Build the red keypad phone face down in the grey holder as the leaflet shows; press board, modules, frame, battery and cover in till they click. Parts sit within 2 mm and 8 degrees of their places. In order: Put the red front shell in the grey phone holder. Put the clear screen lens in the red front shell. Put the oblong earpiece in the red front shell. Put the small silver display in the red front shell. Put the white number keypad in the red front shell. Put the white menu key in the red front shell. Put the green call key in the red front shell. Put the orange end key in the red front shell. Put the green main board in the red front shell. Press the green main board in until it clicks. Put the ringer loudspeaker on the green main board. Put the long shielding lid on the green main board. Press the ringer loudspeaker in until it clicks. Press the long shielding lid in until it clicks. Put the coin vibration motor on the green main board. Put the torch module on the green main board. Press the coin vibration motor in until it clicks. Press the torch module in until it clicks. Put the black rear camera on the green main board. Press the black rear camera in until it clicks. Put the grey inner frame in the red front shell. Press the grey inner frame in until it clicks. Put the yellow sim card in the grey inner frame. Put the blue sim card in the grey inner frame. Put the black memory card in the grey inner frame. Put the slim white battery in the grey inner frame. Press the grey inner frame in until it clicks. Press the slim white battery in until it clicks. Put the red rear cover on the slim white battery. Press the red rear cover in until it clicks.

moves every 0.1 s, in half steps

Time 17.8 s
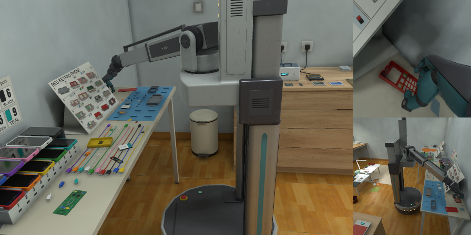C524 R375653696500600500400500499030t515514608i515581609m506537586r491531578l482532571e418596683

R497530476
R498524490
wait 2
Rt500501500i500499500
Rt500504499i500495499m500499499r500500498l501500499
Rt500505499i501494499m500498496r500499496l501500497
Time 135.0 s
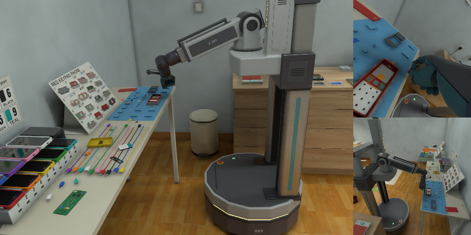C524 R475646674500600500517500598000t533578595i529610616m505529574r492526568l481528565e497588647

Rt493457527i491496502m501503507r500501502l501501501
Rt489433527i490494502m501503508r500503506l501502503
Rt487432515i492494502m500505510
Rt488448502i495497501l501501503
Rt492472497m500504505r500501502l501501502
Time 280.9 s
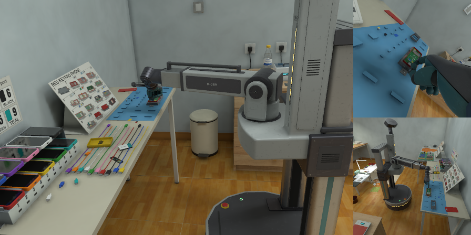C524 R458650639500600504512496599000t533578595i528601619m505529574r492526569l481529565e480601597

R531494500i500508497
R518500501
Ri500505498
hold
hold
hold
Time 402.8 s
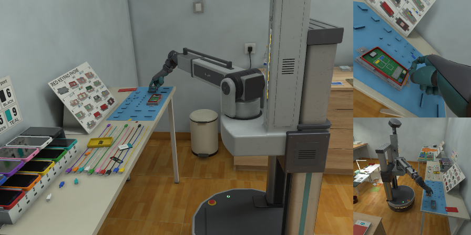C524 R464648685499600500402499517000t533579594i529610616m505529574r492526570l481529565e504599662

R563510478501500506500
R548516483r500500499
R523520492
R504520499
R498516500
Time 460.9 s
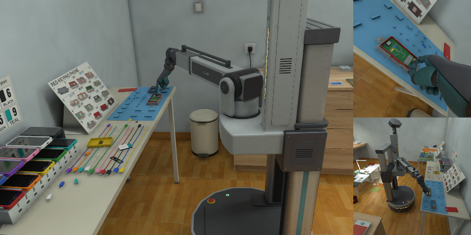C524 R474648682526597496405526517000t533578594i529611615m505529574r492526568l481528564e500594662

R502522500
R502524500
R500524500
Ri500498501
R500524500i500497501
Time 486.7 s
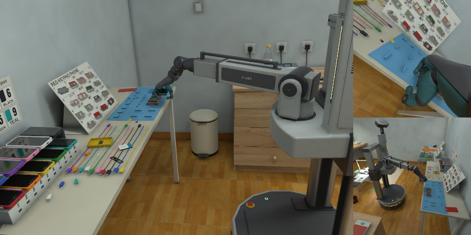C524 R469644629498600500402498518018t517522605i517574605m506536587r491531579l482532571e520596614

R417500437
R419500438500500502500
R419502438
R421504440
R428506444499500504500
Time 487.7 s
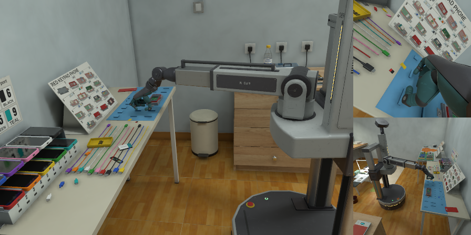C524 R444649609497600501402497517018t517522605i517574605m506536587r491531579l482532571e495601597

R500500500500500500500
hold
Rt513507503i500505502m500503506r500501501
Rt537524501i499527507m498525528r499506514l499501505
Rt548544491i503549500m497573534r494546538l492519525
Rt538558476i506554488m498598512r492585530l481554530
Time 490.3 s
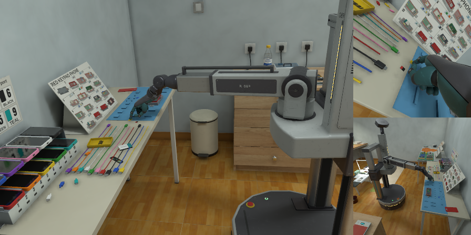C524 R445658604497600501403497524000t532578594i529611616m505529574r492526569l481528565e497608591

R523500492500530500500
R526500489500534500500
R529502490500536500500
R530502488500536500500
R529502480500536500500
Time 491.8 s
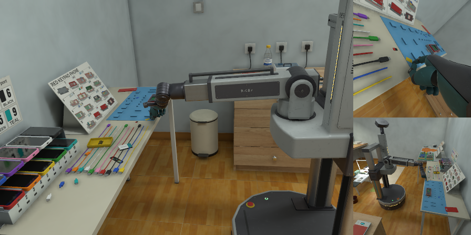C524 R465658589498600504469496595000t532578594i529611616m505529574r492526569l481528565e503608558

R506502519500536498500
R504502524500536498500
R503502524500534500500
R502502520500526500500
R503504514500518498500
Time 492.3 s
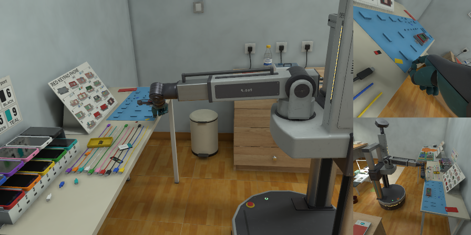C524 R466659594499600504499496600000t532578594i529611615m505529574r492526569l481528565e495608560

R501502508
R498500502
hold
R498500500
Ri501499500
hold
R500498500
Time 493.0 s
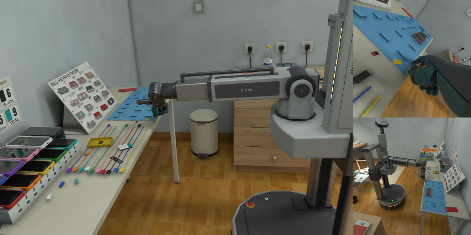C524 R466658595500600504501496600000t532578594i529610615m505529574r492526569l481528565e494608561

R500496500
R506484501
R516470501
R527468501i499501500
R533474500
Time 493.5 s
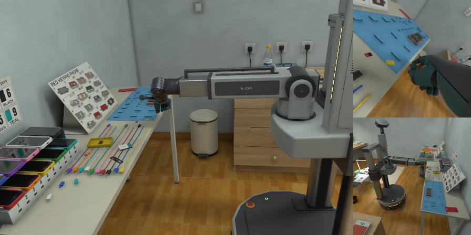C524 R471653595500600503501497600000t532578594i529610615m505529574r492526569l481528565e498604561

R522486500
hold
hold
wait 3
R500500502
hold
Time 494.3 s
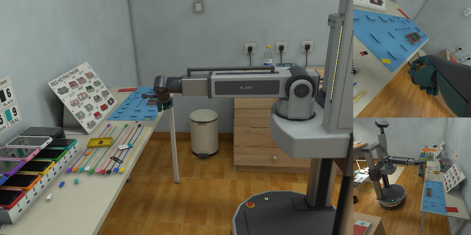C524 R473651595500600503501497600000t532578594i529611615m505529574r492526569l481528565e501602561

R500500502
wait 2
R498474502500498500500
R498452502500492500500
R497464505500472500500
R493484507500452500500
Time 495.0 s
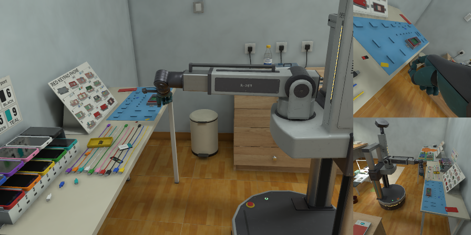C524 R473644596500600504491496600000t532578594i528611615m505529574r492526569l481528565e503596562

R492496510500444500500
R492500512500444500500
R492502510500444500500
R494502509498444502500
R494506509498446502500
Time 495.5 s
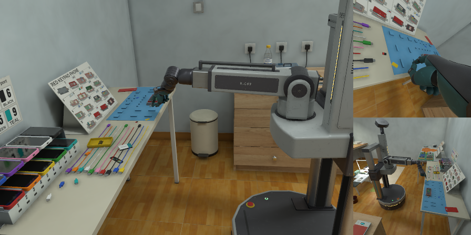C524 R471644598499600503441497581000t532578594i528611615m505529574r492526569l481528565e514596569

R494512509500452502500
R495524507500470502500
R498532502
R498522500498498500500
R498508500
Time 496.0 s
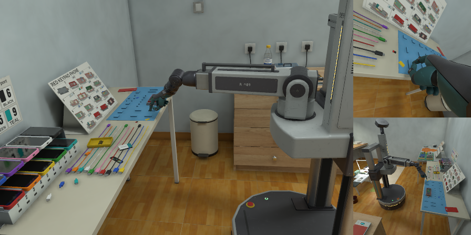C524 R470649599497600502424497565000t532578594i528611615m505529574r492526569l481528565e518600574

R500502500500500500500
hold
R498504498
R487520486
R477536474
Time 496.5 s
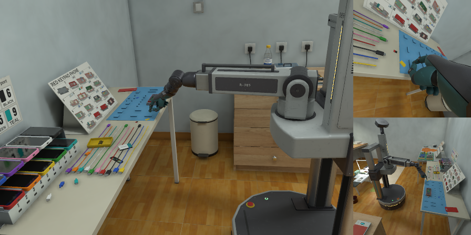C524 R469651598497600502424497565000t532578594i528611615m505529574r492526569l481528565e517602573

R477536476500498500500
R485526485
R492518491
R497514496
hold
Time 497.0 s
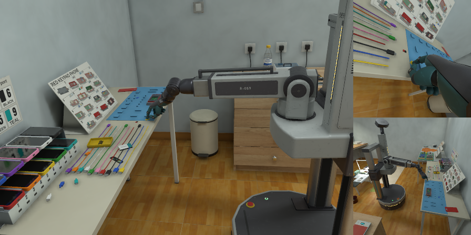C524 R465658593497600502424496564000t532578594i528611615m505529574r492526569l481528565e514608570

hold
hold
R486502501500510500500i501499500
R473502497500522500500
R464502495502530498500
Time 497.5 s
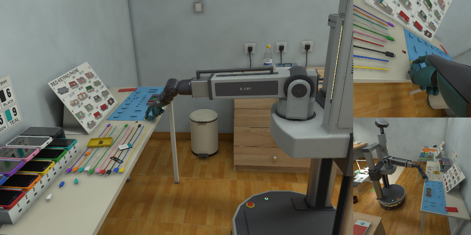C524 R463658593497600502429496570000t532578594i529610615m505529574r492526569l481528565e510608568

R464502493500534498500
R478502490500536500500i500499501
R499502486500536500500i500498501
R512502486500534500500i499499501
R515502485500534500500
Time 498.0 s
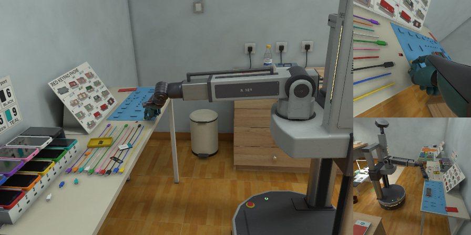C524 R460659590498600503456496590000t532578594i530611615m505529574r492526569l481528565e500608561

R515502485500536498500
R516502487500536498500
R514504487500534498500
R512504490500532498500
R509504494500526498500i499499500
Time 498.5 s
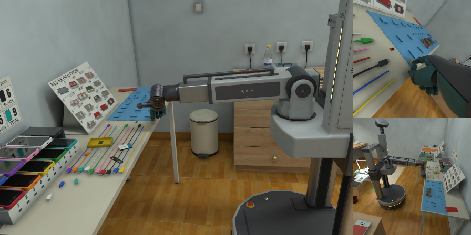C524 R464659586499600504488495599000t532578594i529611615m505529574r492526569l481528565e496609554

R505504495498518498500
R502504498498510498500i499498501
R500502500i499496502
hold
hold
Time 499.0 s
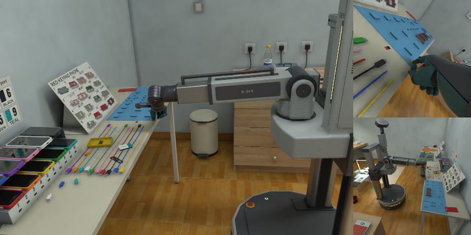C524 R465659586500600504497496600000t532578594i529612615m505529574r492526569l481528565e494609553

R498502502i499496501
R498500500
R498500500i499496502
R500498500i499496502
R507484503
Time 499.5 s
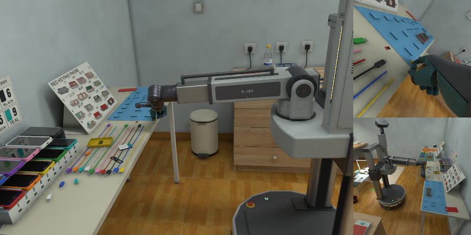C524 R465658586500600504497496600000t532578594i528609616m505529574r492526569l481528565e494608553

R515472503
R527468501i501502499
R533474500i501503499
R523486502
Ri500502499
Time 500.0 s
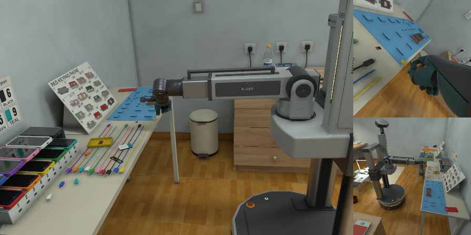C524 R471652586500600504497496600000t532578594i529609616m505529574r492526569l481528565e501603553

hold
hold
R482514503500494500500
R469528506500488500500
R472528505500488500500
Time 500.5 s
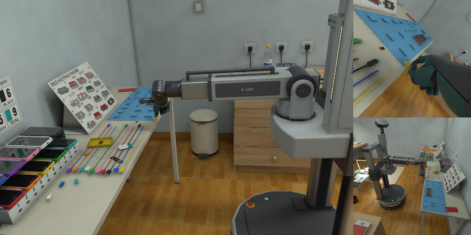C524 R468655586500600504492496600000t532578594i529610615m505529574r492526569l481528565e498605554

R482522503
R490516502500496500500
R496512501500500500500
R498506498498510500500
R495502497498520500500
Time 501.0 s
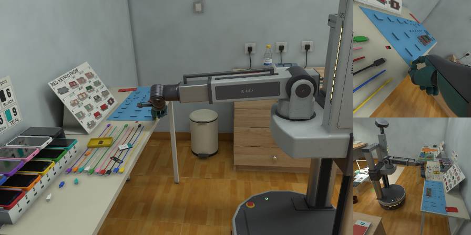C524 R466658587500600503492497600000t532578594i529611615m505529574r492526569l481528565e496608554

R495502497500520500500
R496502499500518500500i500499501
hold
R498500500i500498501
Ri500499500
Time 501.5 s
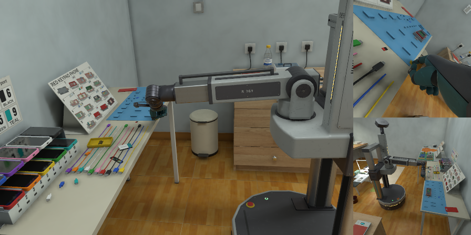C524 R465658586500600504504496600000t532578594i529611616m505529574r492526569l481528565e492608554

Ri500501500
Ri500499500
hold
R498498500i500499500
Ri500498500
Ri500499500
R500498502
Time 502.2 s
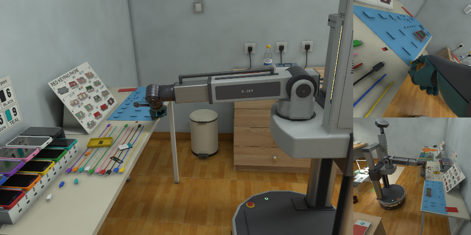C524 R465658586500600503504497600000t532578594i529609615m505529574r492526569l481528565e492608554

R502490502i500501500
R504482501
R514476499
R526476499
R528480499
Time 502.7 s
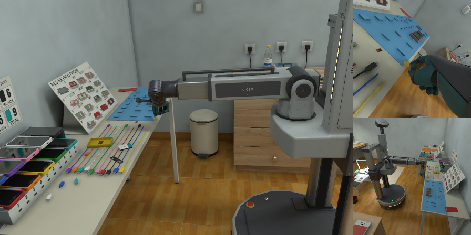C524 R469653586500600503504497600000t532578594i529610615m505529574r492526569l481528565e495604553

R522484500
hold
R502498502
hold
hold
R480516504500496500500
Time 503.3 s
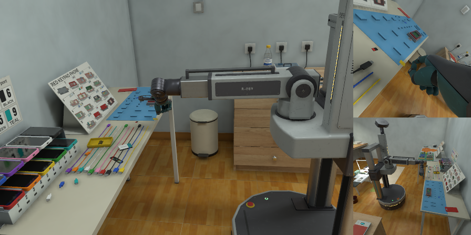C524 R471652586500600503504497600000t532578594i529610615m505529574r492526569l481528565e498602553

R464532505500492500500
R468532504500492500500
R480524504500494500500
R490516502
R498512500500500500500
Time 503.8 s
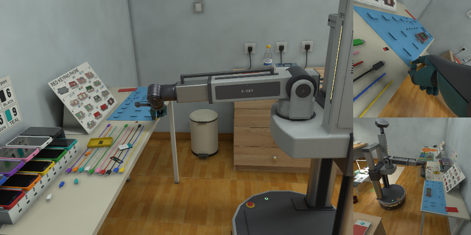C524 R465658586500600503499497600000t532578594i529611615m505529574r492526569l481528565e494608554

R498508498500508500500
R496504499500514500500
R496502499500516500500
R496502499500514500500
Ri499498501
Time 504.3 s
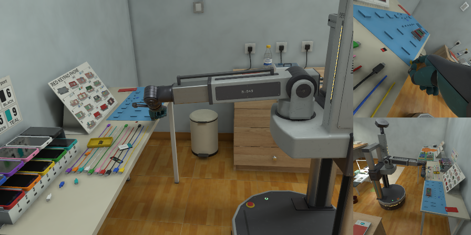C524 R464659586500600504510496599000t532578594i530611615m505529574r492526569l481528565e490609553

R498502502498502498500
R500500502i499498501
hold
Ri499498501
R498500500i499498501
hold
Ri499498501
hold
R500498502
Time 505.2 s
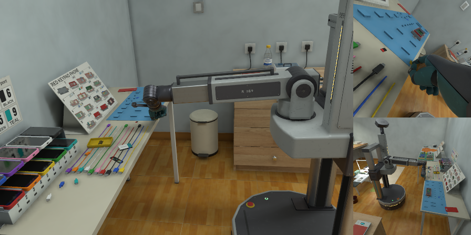C524 R464659586501600504510496599000t532578594i528610616m505529574r492526569l481528565e489608553

R500488502
R502480500
R514476499i501501499
R526476497
R528478499
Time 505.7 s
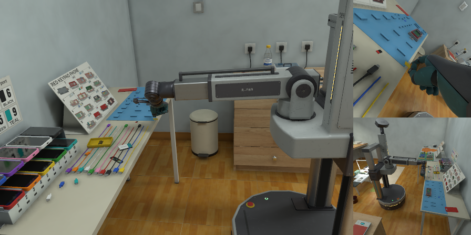C524 R467653586501600503510497599000t532578594i529610616m505529574r492526569l481528565e493604553

R522484498
R512492500
hold
hold
R500500500
hold
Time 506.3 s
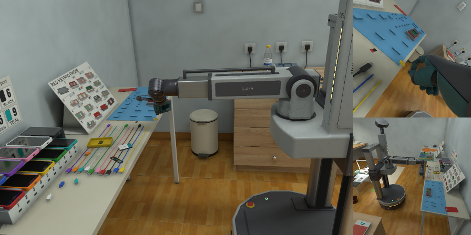C524 R471651585501600503510497599000t532578594i529610615m505529574r492526569l481528565e496602553

hold
R476516504500498500500
R458530506500496500500
R460530504500496500500
R472522503500496500500
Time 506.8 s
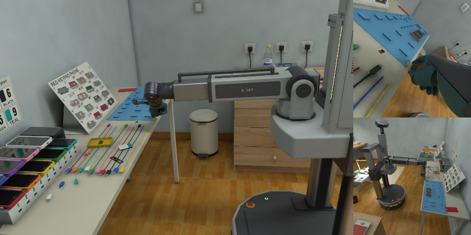C524 R464656586501600503508497600000t532578594i529610615m505529574r492526569l481528565e490606553

R486516503
R496512501500500502500
R498508500500504502500
R498502500500508500500
R500502498500510500500i500499501
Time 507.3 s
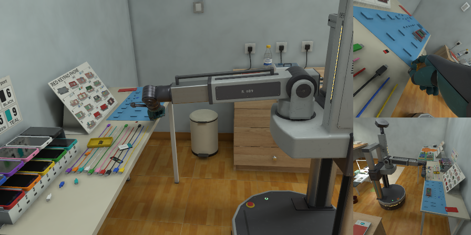C524 R462658586500600504510496599000t532578594i529610615m505529574r492526569l481528565e488608553

R500502500500508500500i499499501
R498500500
hold
hold
hold
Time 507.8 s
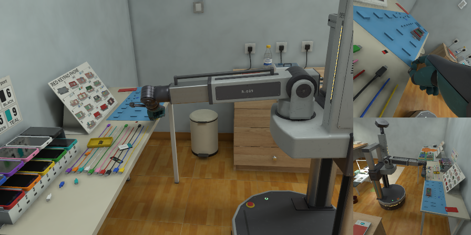C524 R462658586500600504514496599000t532578594i529610616m505529574r492526569l481528565e487608553

R500500502
hold
hold
R498500500
R498498500
